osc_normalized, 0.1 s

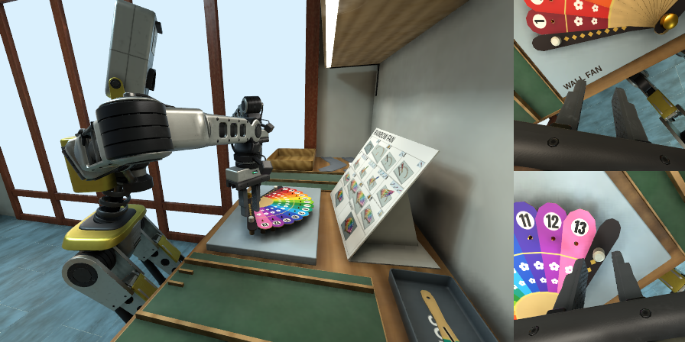R 401 -196 916, 0 0 -100, -76 -64 0, 30. L 431 96 974, 0 0 -100, -89 -45 0, 32. Base. Camera 389 -778 1186, 6 96 -27, 100 -7 -4

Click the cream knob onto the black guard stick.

[-0.027, -0.059, 0.079, 0.000, 0.000, 0.000, 0.46, 0.000, 0.000, 0.000, 0.000, 0.000, 0.000, 0.42, 0.000, 0.000, 0.000]
